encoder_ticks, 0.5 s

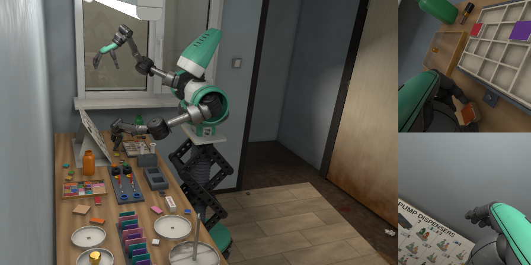R joints 108 44 -56 93 74 -108 42, 501 -202 522, 0 0 -100, 100 -1 0, 96, tips 15 -12 123, 21 106 124, 4 106 125, -13 107 122, -28 104 102. L joints 66 -7 -86 54 90 -48 -70, 446 -224 19, 25 -11 -96, 41 91 1, 19, tips 15 -23 125, 15 -71 125, 6 -43 74, -10 -40 66, -22 -39 60. Torso joints 299. Base. Camera 701 1792 933, -34 -87 -36, -94 33 9
3280,2544,1406,3103,2885,821,2527,96,15,-12,123,21,106,124,4,106,125,-13,107,122,-28,104,102,2794,1973,1067,2668,3069,1504,1254,19,15,-23,125,15,-71,125,6,-43,74,-10,-40,66,-22,-39,60,299,0,0,2048

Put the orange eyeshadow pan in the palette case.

3280,2544,1406,3103,2885,821,2526,96,15,-12,123,21,106,124,4,106,125,-13,107,122,-28,104,102,2794,1973,1067,2667,3069,1504,1254,0,15,-34,123,16,-62,124,6,-44,73,-10,-40,64,-21,-39,59,299,0,0,2048
